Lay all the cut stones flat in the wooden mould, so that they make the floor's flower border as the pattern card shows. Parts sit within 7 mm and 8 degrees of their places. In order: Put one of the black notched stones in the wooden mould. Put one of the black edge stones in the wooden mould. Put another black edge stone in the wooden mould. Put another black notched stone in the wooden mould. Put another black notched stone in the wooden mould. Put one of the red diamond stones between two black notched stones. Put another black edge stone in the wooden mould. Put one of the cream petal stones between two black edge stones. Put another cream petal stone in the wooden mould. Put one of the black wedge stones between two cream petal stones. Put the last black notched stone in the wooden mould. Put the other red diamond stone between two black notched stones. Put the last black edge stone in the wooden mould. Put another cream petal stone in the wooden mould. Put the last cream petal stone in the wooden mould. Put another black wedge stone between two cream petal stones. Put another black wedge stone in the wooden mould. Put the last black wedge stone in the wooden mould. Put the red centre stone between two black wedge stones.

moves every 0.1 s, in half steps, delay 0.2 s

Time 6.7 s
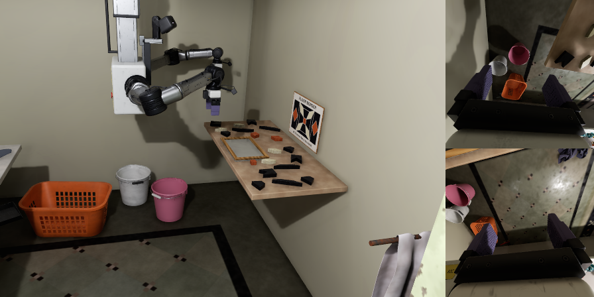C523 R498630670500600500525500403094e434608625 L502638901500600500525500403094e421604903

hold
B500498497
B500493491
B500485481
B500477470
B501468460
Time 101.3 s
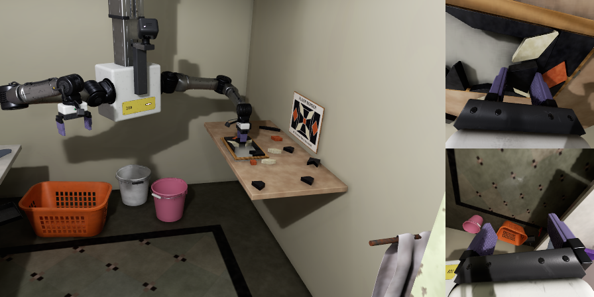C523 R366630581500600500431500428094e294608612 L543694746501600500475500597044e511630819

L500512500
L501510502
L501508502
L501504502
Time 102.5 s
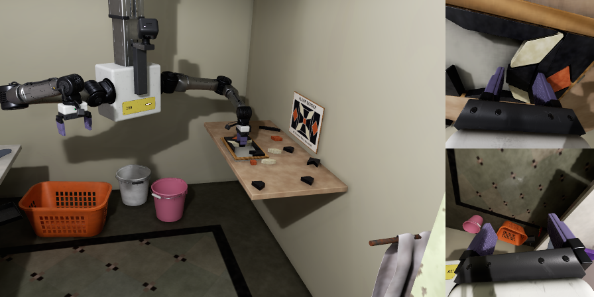C523 R366630581500600500431500428094e294608612 L543698746500600500475500597050e511630819

hold
L502476506500490500500
L507452510502480499521
L512438519502470499500
L515442524502464499500
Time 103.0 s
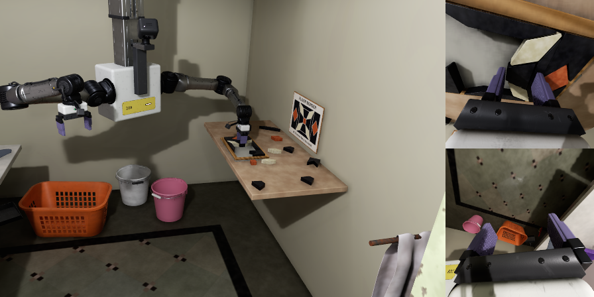C523 R366630581500600500431500428094e294608612 L543693747501600500469500595050e511629820

L517448530502460499500
L517454530504458498500
L517458530504458498500
L519462529502460499500
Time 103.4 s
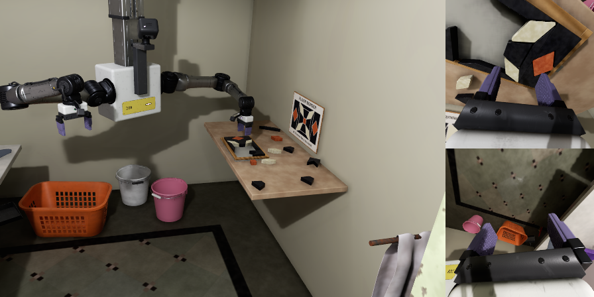C523 R366630581500600500431500428094e294608612 L547682752501600502444499583071e509626823

L520470531502460499500
L519476529501458497500
L517484530503458497500
L517492530503460497500
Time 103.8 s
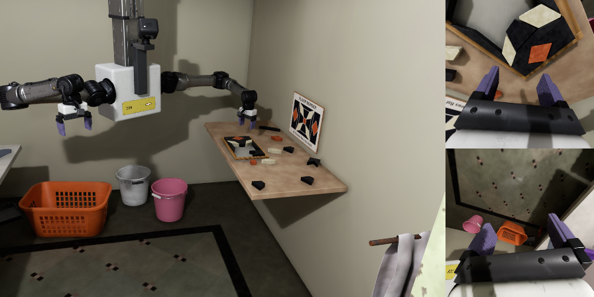C523 R366630581500600500431500428094e294608612 L551675759502600504420499560071e507623826

L519498529503460497500
L519500529501460497500
L517500530501460497500
L517500530503460497500
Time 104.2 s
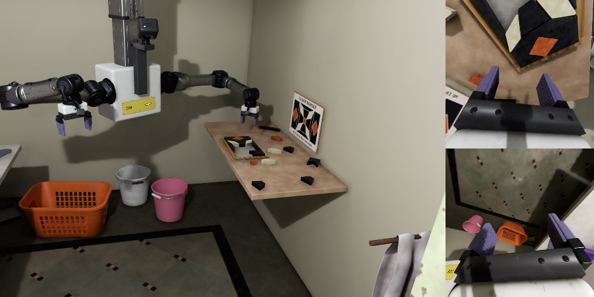C523 R366630581500600500431500428094e294608612 L554674764502600506407500538071e506622828

L517500530503460497500
L519500529500458496500
L519500529500458496500
L517500530502460495500
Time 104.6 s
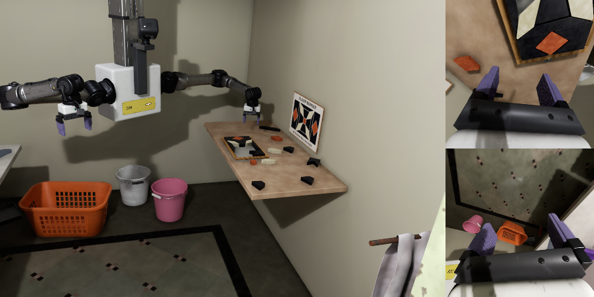C523 R366630581500600500431500428094e294608612 L558674771503600508400502509071e504622830

L518500531502460495500
L517500530502460495500
L519500529500460496500
L519500529500460496500
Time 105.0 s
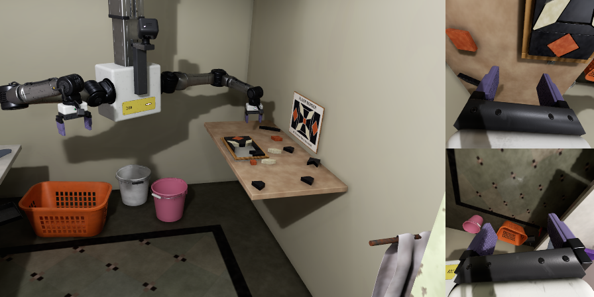C523 R366630581500600500431500428094e294608612 L562674777504599510402506480071e503621831

L519500529502460495500
L517500530502460495500
L517500530502458495500
L517500530499458494500
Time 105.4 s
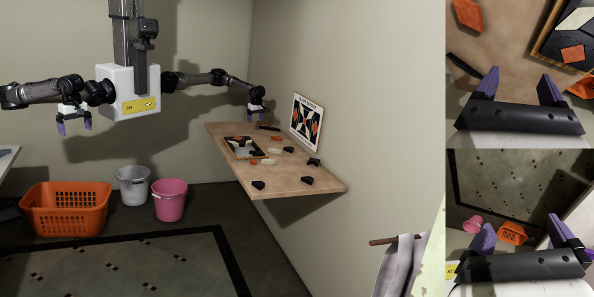C523 R366630581500600500431500428094e294608612 L565674783504599512412509453071e503621832

L519498529499460494500
L518498531501460493500
L517500530501460493500
L517500530501460493500
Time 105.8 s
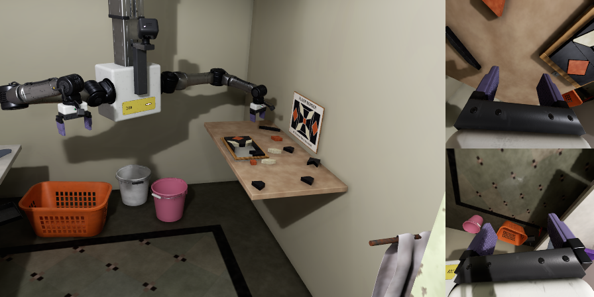C523 R366630581500600500431500428094e294608612 L569674789505599513430513430071e502620832

L519500529501460493500
L519500529501460493500
L519500529499460494500
L517500530499460494500
